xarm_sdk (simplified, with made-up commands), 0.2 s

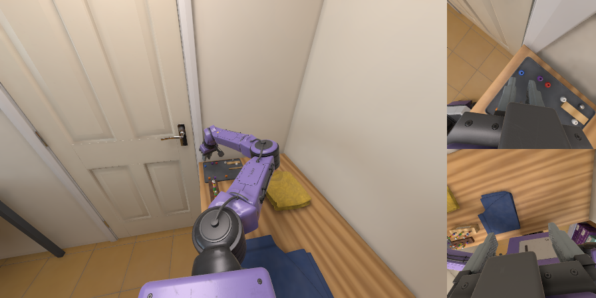R 356 46 496, 0 0 -100, 0 -100 0, 94. L 32 831 93, -20 31 -93, 84 54 0, 22. Base. Head 84 33. Camera 60 89 635, 9 83 -55, 99 -10 0
right.set_servo_cartesian([355.6, 46.2, 496.3, -179.9, 0.1, 0.0])
right.set_gripper_position(850)
left.set_servo_cartesian([32.0, 830.7, 93.2, 179.8, -21.8, 123.0])
left.set_gripper_position(199)
base.move(0.0, 0.0, 0.0)
head.move(84.0, 33.0)

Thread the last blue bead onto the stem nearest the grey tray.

right.set_servo_cartesian([355.3, 46.5, 496.4, -180.0, 0.1, 0.0])
left.set_servo_cartesian([27.7, 831.0, 69.9, 179.9, -21.8, 134.5])
